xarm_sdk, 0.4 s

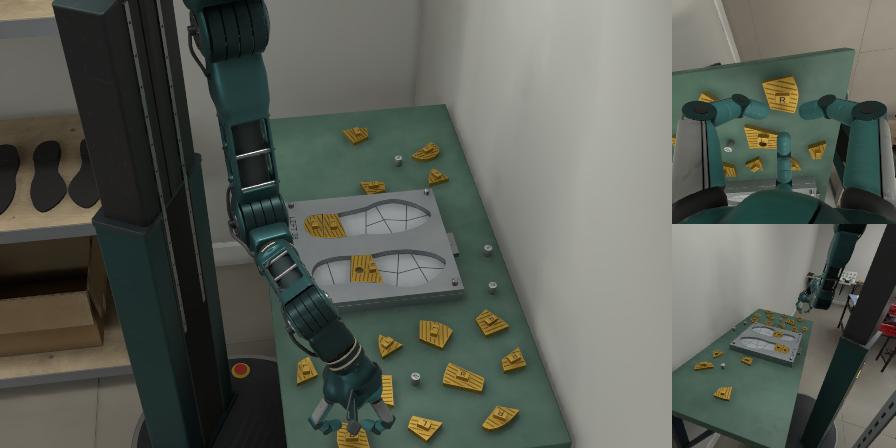R 375 -276 67, -1 0 -100, -98 17 1, 38, tips 0 -28 137, 24 14 137, -24 14 136. Base. Camera 628 -1075 1339, -24 67 -70, 94 33 0
arm.set_servo_cartesian([375.2, -276.2, 66.5, 179.6, 0.0, -100.0])
arm.set_gripper_position(220)
arm.move_thumb(0.0, -27.8, 136.8)
arm.move_index(23.5, 13.6, 136.6)
arm.move_middle(-23.8, 13.7, 136.2)
base.move(0.0, 0.0, 0.0)

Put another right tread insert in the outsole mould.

arm.set_servo_cartesian([375.2, -275.8, 59.9, 179.7, 0.0, -100.0])
arm.move_thumb(0.0, -27.7, 136.8)
arm.move_index(23.3, 13.4, 136.5)
arm.move_middle(-23.6, 13.9, 136.3)
base.move(0.2, 0.0, 0.0)
